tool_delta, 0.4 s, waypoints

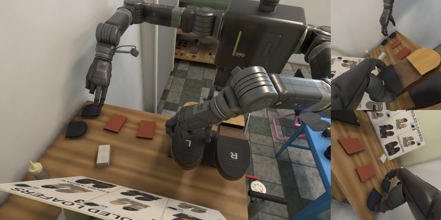R -226 478 554, -34 94 -4, 11 0 -99, 90, tips 15 -5 125, 23 98 126, 6 101 125, -10 40 66, -22 39 59. L 86 425 338, 0 100 -1, 97 0 -23, 87, tips 15 5 125, 23 -97 125, 6 -97 125, -10 -44 56, -22 -42 50. Base. Camera 578, 3 70 71, 100 -4 0

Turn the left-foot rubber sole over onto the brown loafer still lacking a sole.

R469485545500500501495t500503500i500498500m500496500l500500500 L500498510500500500485t500490502i500505501m500506500r500500500l501502502 B500500500
